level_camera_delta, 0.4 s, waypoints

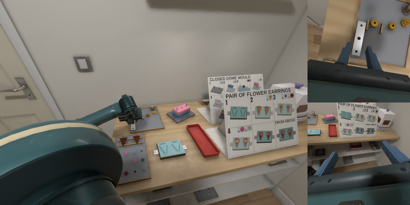R 433 157 -134, 15 34 93, 92 -38 -1, 110. L -125 414 490, -10 84 53, 98 0 18, 36. Base. Head 44 31. Camera 1284, 0 51 86, 100 0 0

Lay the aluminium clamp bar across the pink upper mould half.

R500500500 L494545528500500500500 E499500
